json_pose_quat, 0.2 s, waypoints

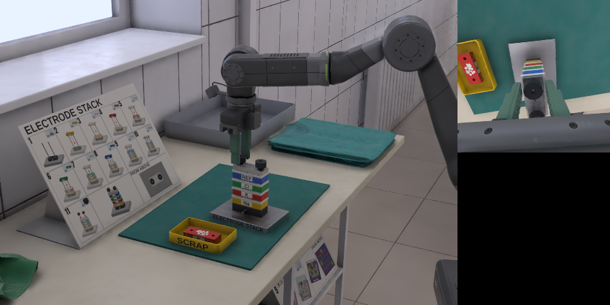R 649 -94 159, 0 0 -100, -42 -91 0, 33. Camera 446 1399 739, 14 -92 -35, -99 -15 0
{"arm": {"position": [0.649, -0.094, 0.159], "rotation": [0.001, -0.977, 0.213, -0.001], "gripper": 0.033}}

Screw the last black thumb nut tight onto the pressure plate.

{"arm": {"rotation": [0.001, -1.000, -0.021, -0.001]}}
